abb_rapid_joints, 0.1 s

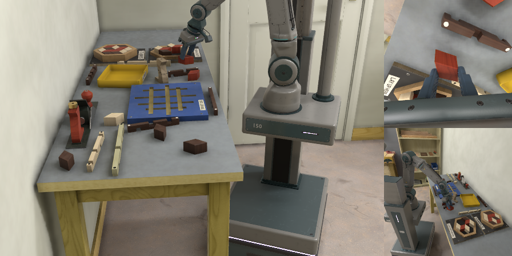R joints 81 4 -19 125 -9 28 20, -36 -436 67, -16 -37 -91, 92 -39 0, 34. Torso joints 335. Base. Camera 1702 238 648, -84 -31 -45, -34 94 -2
MoveAbsJ [81.1,3.9,-19.4,125.4,-8.6,27.6,19.9], vmax, fine, tool0;
g_MoveTo 33.6;
Set_torso [335.2];
Set_base [0.0,0.0,0.0];

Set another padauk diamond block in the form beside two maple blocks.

MoveAbsJ [86.0,4.8,-19.5,118.0,2.8,33.5,-1.9], vmax, fine, tool0;
g_MoveTo 29.7;
